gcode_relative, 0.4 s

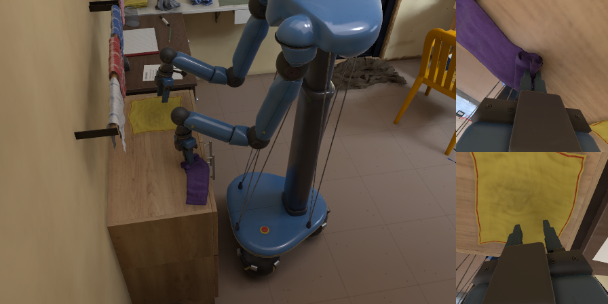R 524 -274 883, 21 3 -98, 34 -94 4, 45. L 444 103 823, -9 14 -99, 52 -84 -16, 9. Base. Camera 518 1368 2124, -13 -70 -71, -98 18 1

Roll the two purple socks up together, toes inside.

T2 G91 G1 X-1.8 Y1.3 Z0.4 A0.0 B0.0 C0.0 S4.4
